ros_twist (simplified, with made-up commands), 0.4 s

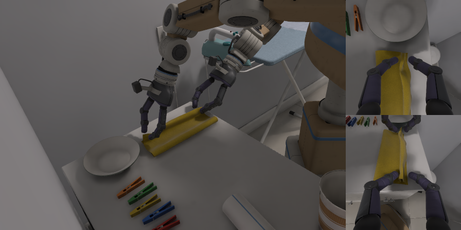R 441 106 978, 61 52 -59, 64 -76 0, 22, tips 0 -19 146, 0 19 147. L 573 235 983, 38 33 -87, 68 -73 2, 22, tips 0 19 146, 0 -19 147. Camera 342 819 1452, 21 -80 -56, -98 -16 -13

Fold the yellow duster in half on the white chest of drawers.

right_twist: {linear: {x: -0.018, y: -0.013, z: 0.067}, angular: {x: 0.00, y: 0.00, z: 0.00}}
right_gripper: {position: 0.060}
right_thumb: {thumb_x: 0.000, thumb_y: -0.049, thumb_z: 0.000}
right_index: {index_x: 0.000, index_y: 0.047, index_z: 0.000}
left_twist: {linear: {x: -0.016, y: -0.006, z: 0.082}, angular: {x: 0.00, y: 0.00, z: 0.00}}
left_gripper: {position: 0.060}
left_thumb: {thumb_x: 0.000, thumb_y: 0.048, thumb_z: 0.000}
left_index: {index_x: 0.000, index_y: -0.047, index_z: 0.000}
